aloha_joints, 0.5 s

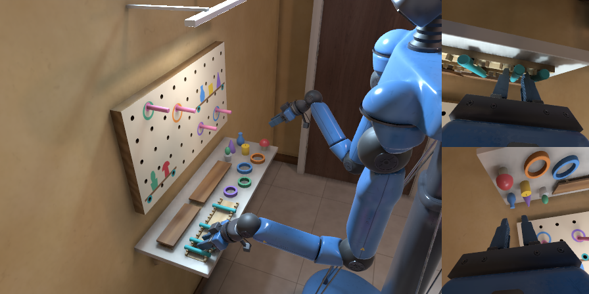R joints 35 3 127 26 -86 -26, 513 -401 178, 76 0 -65, 0 100 0, 27. L joints 7 -6 108 7 -55 -9, 563 255 27, 74 0 -67, 0 100 0, 27. Torso joints 643. Base. Camera 143 951 949, 36 -76 -54, -91 -41 -5
[0.126, -0.099, 1.890, 0.119, -0.958, -0.151, 0.29, 0.611, 0.047, 2.222, 0.450, -1.506, -0.454, 0.29, 0.643, 0.000, 0.000, 0.000]

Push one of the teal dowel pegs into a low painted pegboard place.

[0.126, -0.100, 1.892, 0.119, -0.960, -0.151, 0.00, 0.611, 0.047, 2.222, 0.450, -1.506, -0.454, 0.29, 0.643, 0.000, 0.000, 0.000]
